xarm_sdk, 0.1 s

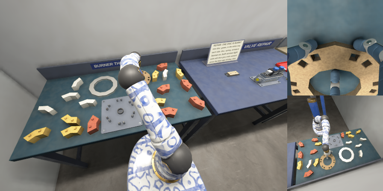R 627 52 19, 1 0 -100, 74 68 1, 69, tips 0 -42 147, 37 21 147, -37 21 147. Base. Camera 14 134 653, 61 -14 -78, -22 -98 0
arm.set_servo_cartesian([627.2, 52.2, 19.4, 179.5, 0.3, 132.6])
arm.set_gripper_position(410)
arm.move_thumb(0.0, -42.0, 146.7)
arm.move_index(36.8, 21.2, 146.8)
arm.move_middle(-36.8, 21.3, 146.7)
base.move(0.0, 0.0, 0.0)

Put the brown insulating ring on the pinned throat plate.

arm.set_servo_cartesian([627.0, 51.3, 16.2, 179.4, 0.4, 132.5])
arm.set_gripper_position(360)
arm.move_thumb(0.0, -37.1, 146.7)
arm.move_index(32.4, 18.8, 146.8)
arm.move_middle(-32.8, 18.3, 146.7)
base.move(-0.1, -0.1, 0.0)
